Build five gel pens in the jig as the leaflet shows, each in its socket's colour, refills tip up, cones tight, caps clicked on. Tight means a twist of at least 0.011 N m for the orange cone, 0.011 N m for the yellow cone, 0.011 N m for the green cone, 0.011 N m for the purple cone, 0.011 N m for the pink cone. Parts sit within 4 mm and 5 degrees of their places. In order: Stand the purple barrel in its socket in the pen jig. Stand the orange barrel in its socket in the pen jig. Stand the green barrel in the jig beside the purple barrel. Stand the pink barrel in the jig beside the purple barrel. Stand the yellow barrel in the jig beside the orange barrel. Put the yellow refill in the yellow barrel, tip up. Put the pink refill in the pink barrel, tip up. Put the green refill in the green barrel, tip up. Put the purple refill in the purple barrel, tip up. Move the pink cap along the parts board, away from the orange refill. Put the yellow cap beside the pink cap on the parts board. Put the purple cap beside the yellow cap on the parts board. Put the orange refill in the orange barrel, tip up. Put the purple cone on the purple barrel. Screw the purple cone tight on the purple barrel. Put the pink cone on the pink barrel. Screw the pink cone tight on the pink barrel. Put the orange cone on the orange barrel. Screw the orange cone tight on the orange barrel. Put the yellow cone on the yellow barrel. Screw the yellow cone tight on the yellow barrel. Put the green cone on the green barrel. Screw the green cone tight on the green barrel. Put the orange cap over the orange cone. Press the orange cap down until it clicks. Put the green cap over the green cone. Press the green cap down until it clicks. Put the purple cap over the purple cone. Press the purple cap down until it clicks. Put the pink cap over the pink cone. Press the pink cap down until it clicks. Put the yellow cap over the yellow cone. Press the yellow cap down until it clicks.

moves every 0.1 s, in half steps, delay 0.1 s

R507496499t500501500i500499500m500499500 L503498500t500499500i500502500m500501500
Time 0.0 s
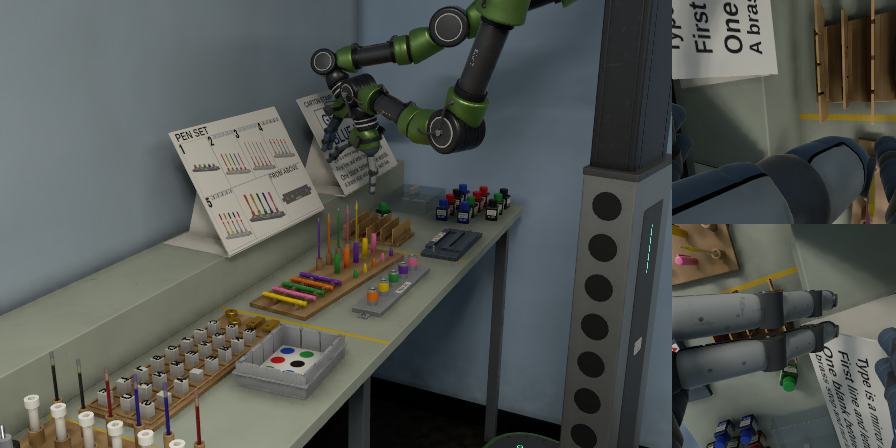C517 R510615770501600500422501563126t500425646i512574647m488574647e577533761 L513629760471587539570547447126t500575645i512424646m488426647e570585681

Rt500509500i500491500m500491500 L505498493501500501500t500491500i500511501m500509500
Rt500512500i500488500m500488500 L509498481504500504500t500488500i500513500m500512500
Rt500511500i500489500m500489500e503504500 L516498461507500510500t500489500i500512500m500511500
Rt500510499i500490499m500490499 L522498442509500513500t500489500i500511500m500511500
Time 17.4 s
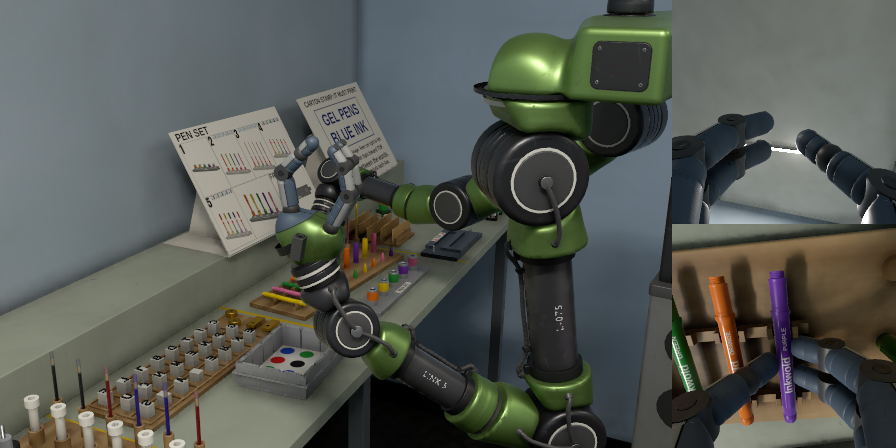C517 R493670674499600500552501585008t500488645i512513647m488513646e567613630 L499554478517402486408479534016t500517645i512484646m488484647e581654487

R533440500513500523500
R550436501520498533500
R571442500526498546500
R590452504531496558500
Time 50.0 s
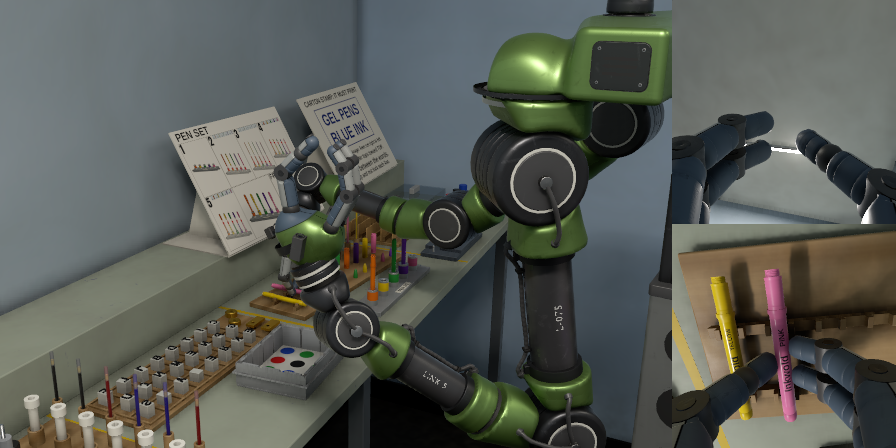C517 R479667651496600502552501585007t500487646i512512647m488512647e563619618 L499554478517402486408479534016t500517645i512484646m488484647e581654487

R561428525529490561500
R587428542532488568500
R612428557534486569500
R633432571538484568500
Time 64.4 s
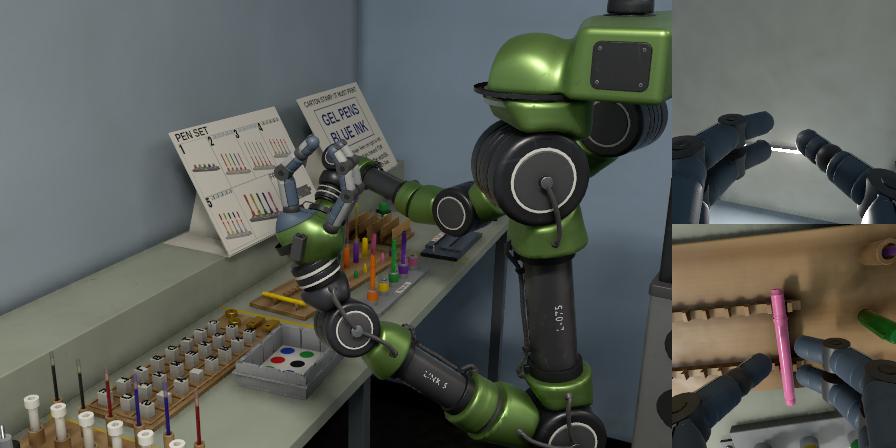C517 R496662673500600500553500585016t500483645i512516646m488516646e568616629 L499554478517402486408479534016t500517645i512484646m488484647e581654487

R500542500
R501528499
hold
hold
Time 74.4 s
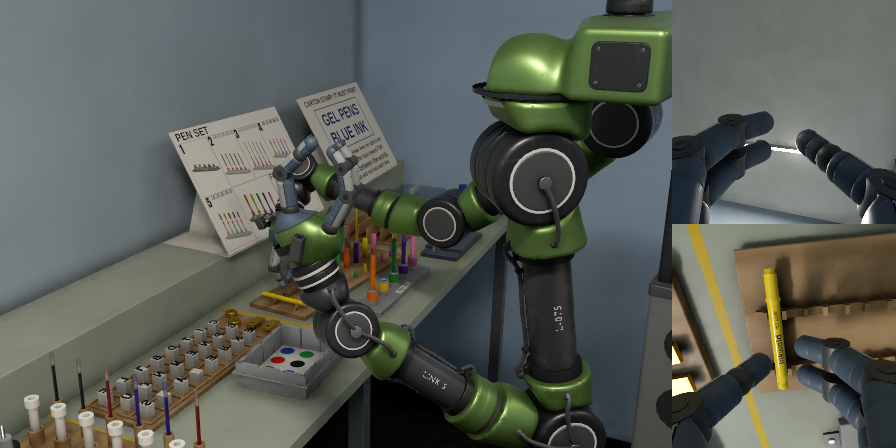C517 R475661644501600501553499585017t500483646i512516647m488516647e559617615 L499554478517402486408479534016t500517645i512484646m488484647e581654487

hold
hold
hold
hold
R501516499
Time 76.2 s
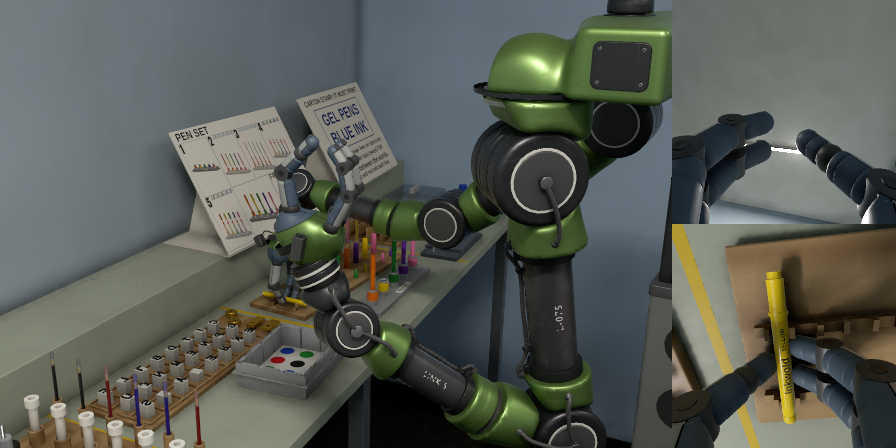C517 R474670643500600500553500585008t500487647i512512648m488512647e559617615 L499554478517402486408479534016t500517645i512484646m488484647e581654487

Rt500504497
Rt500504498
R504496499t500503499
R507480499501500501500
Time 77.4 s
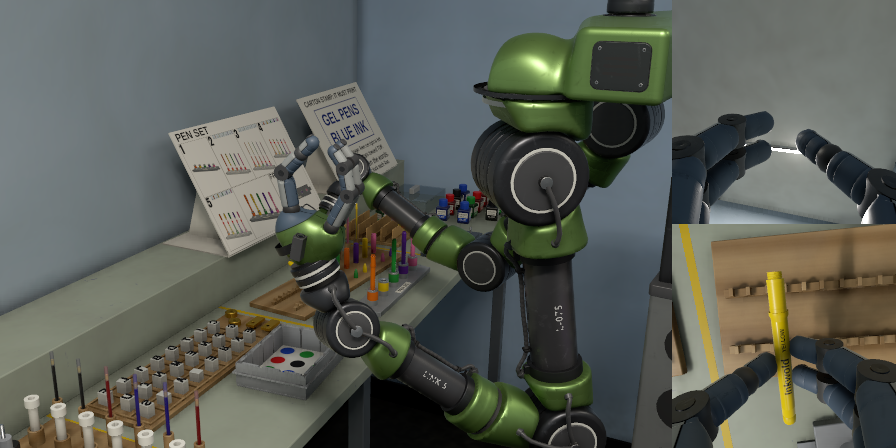C517 R489657646474596514552501586008t500487646i512512647m488512647e581639607 L499554478517403486408479534016t500517645i512484646m488484647e581654487

R641432520552494596500
R642432522554494597500
R643446523554496594500
R636470524550498587500
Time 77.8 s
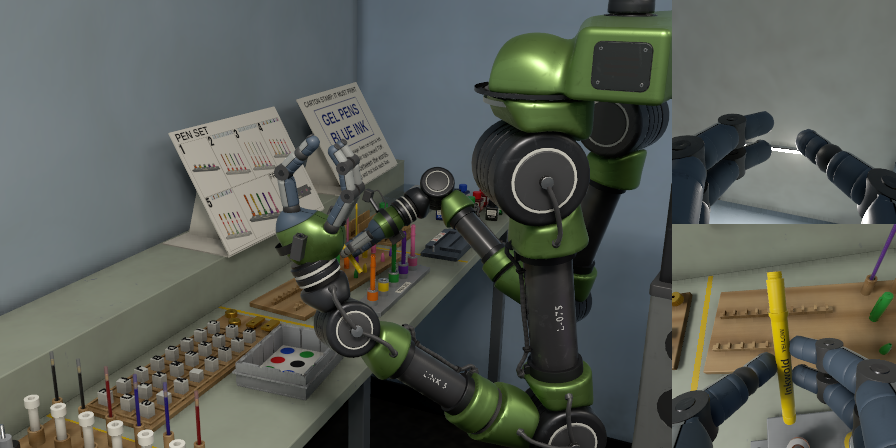C517 R512645651428559536547503588008t500487646i512512647m488512647e612654590 L500554478517403486408479534016t500517645i512484646m488484647e581654487

R612520522542500575500
R579562518534500561500
R536576516521502541500
R507564513512502522500
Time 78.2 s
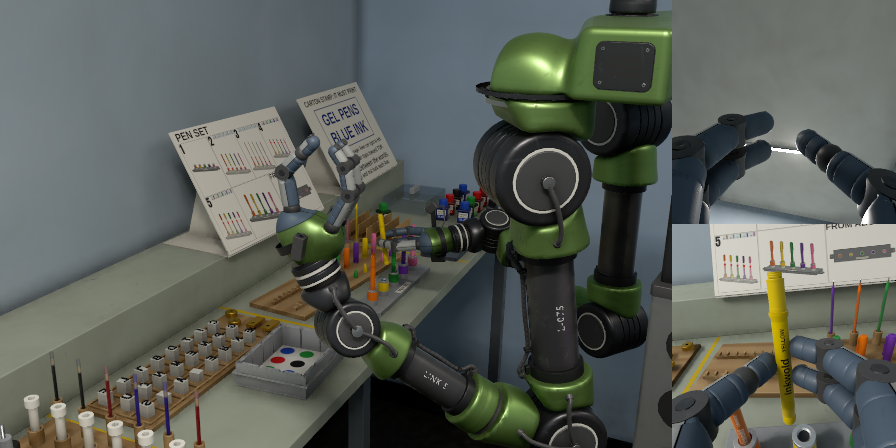C517 R531644654411511544544501590008t500487646i512512647m488512647e628655571 L500554478517403486408479534016t500517645i512484646m488484647e581654487

R494538508
hold
hold
hold
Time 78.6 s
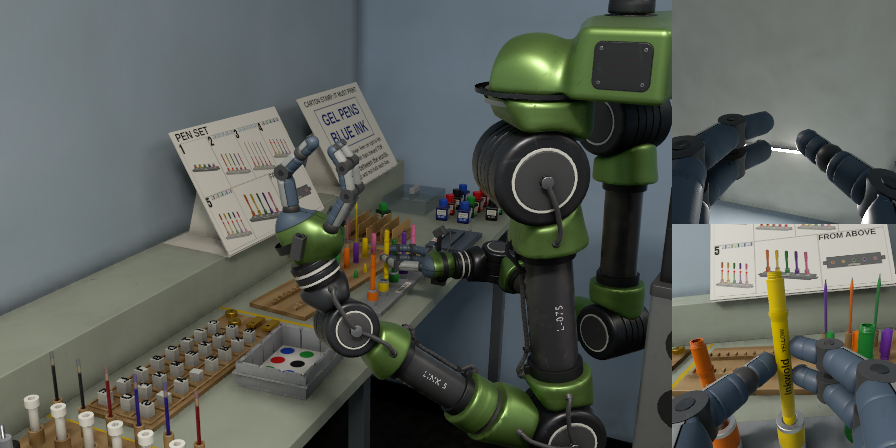C517 R532652656411500545545500589008t500487646i512512647m488512647e628655570 L499554478517402486408479534016t500517645i512484646m488484647e581654487

hold
R499500501
R497502503
R494504503
R494506503
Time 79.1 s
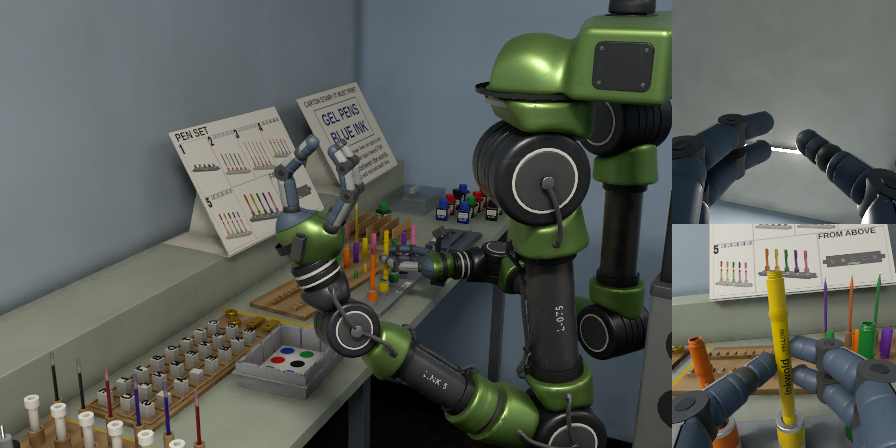C517 R531652656411500545545500589008t500487646i512512647m488512647e628655570 L499554478517402486408479534016t500517645i512484646m488484647e581654487

R496506501
R500508500
hold
hold
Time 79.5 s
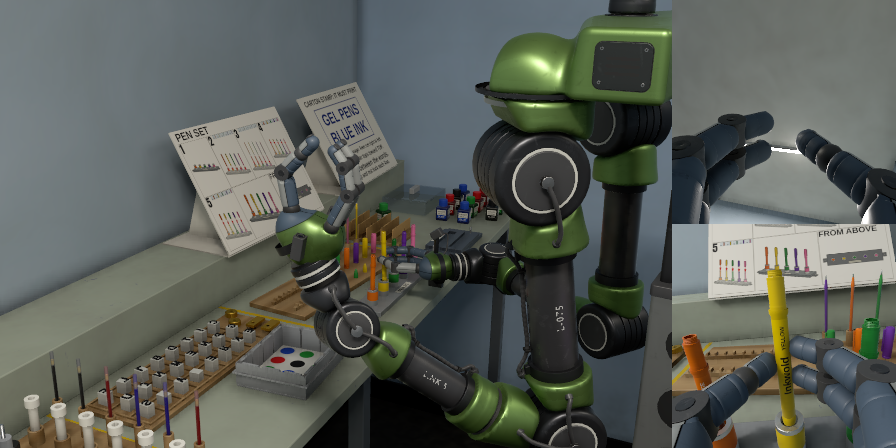C517 R530653657411500545545500589008t500487646i512512647m488512646e628655571 L499554478517402486408479534016t500517645i512484646m488484647e581654487

hold
hold
R501498499
R501494499
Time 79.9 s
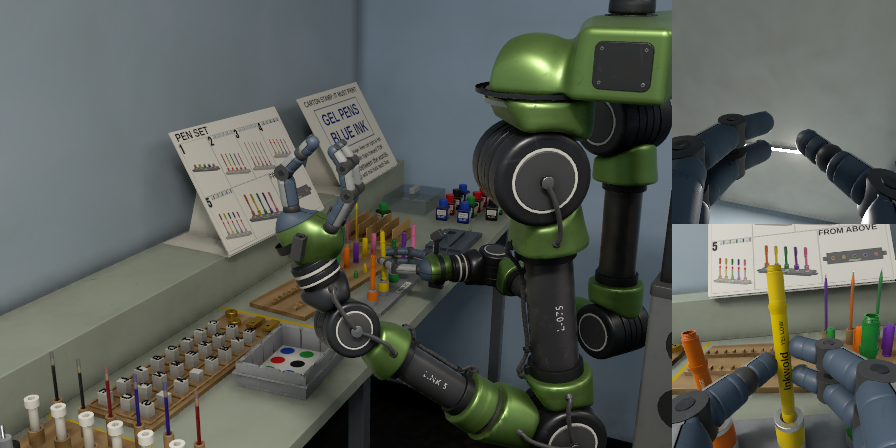C517 R530654657411500545545500589007t500487646i512512646m488512646e628655571 L499554478517402486408479534016t500517645i512484646m488484647e581654487

R501490499
R501488499
hold
hold
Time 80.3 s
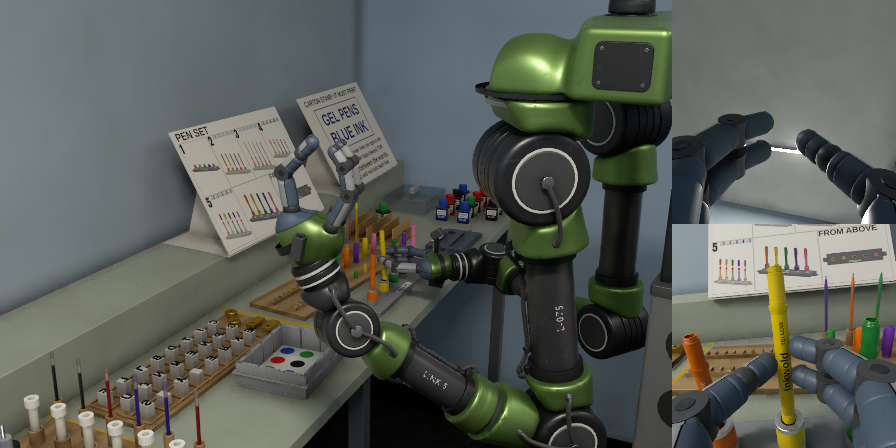C517 R530653657411500545545500589007t500487646i512512646m488512646e628655571 L499554478517402486408479534016t500517645i512484646m488484647e581654487

hold
hold
R503500500504500504500
R501502499507500507500
R500506500
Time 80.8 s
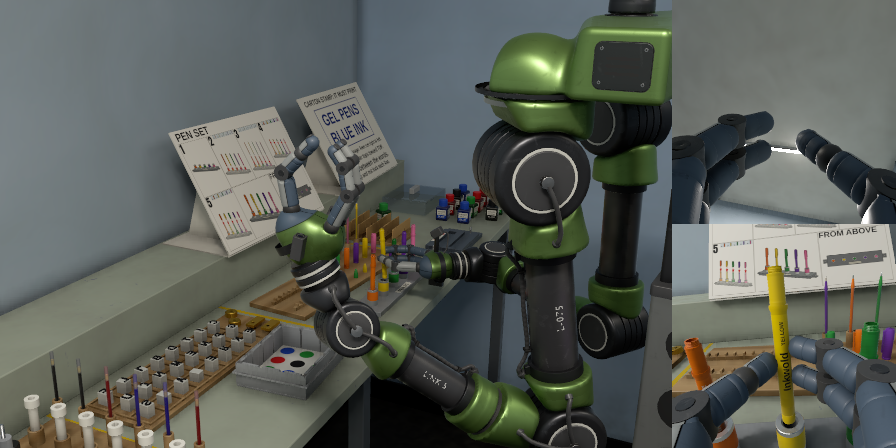C517 R530652657411500545545500589007t500487646i512512646m488512646e628655571 L499554478517402486408479534016t500517645i512484646m488484647e581654487

R496508501
R497508503
R500508500
hold
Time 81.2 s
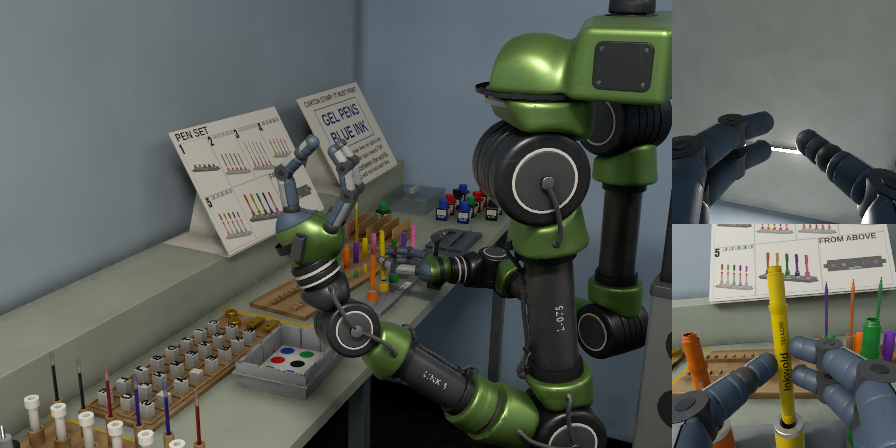C517 R530654657411496545545499589007t500487646i512512646m488512646e627655571 L499554478517402486408479534016t500517645i512484646m488484647e581654487

hold
hold
hold
R501508499
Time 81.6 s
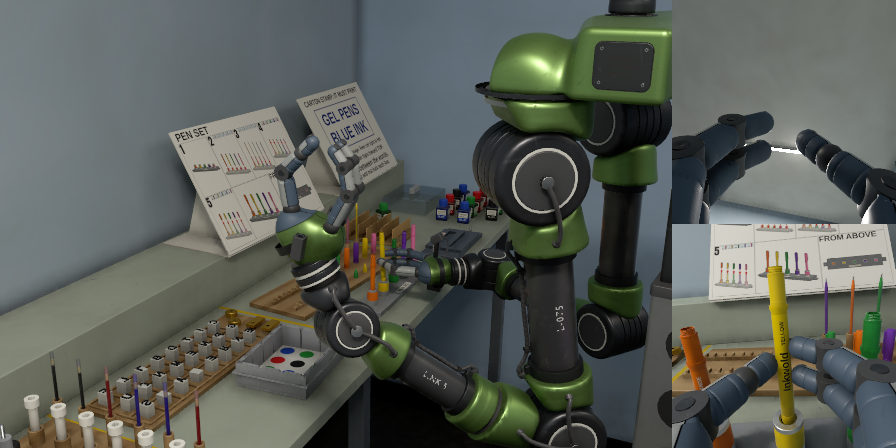C517 R530654657411496545545499589007t500487646i512512646m488512646e627655571 L499554478517402486408479534016t500517645i512484646m488484647e581654487

R501516499
R501524499
R501526499
R501524499
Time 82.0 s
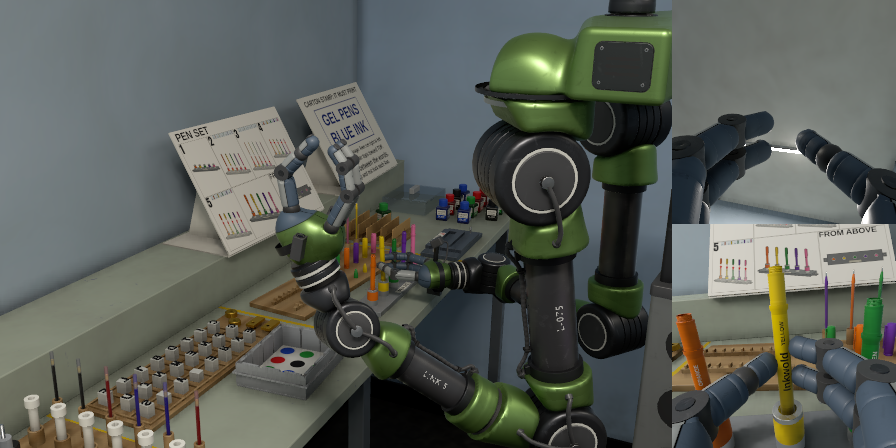C517 R530657657411496545545499589007t500487646i512512646m488512646e627655571 L499554478517402486408479534016t500517645i512484646m488484647e581654487

R501520499499500499500
R501514499
hold
hold
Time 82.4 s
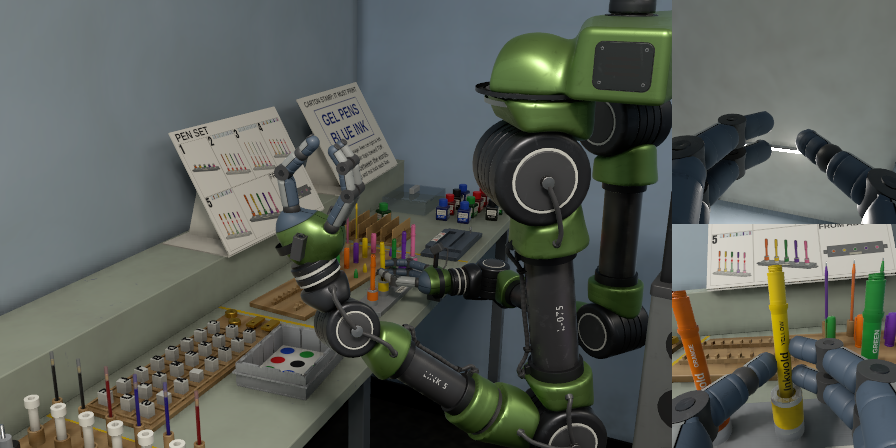C517 R530661657411497545545499589007t500487646i512512646m488512646e627655571 L500554478517402486408479534016t500517645i512484646m488484647e581654487

R500502500
R500500500
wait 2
Rt500503499i500498500m500498500
Rt500501500i500499500m500499500
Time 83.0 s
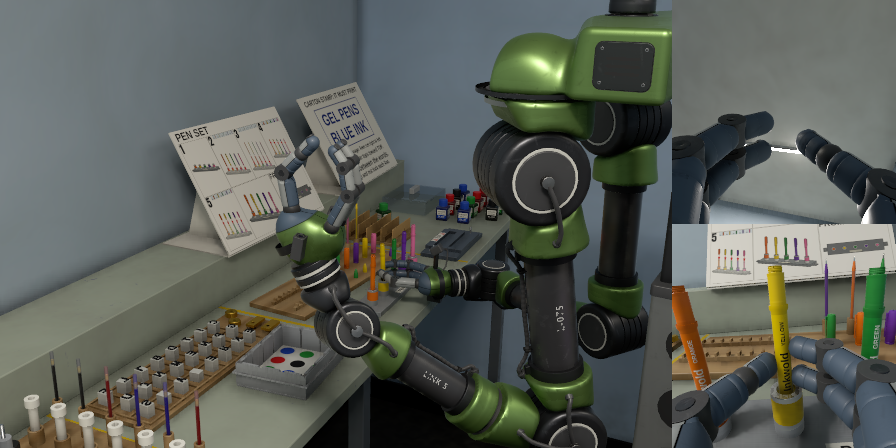C517 R530661657411497545545499589007t500487646i512512646m488512646e627655571 L500554478517402486408479534016t500517645i512484646m488484647e581654487

Rt500499500i500501500m500501500
Rt500498500i500502500m500502500
R500498500t500496500i500504500m500504500
hold
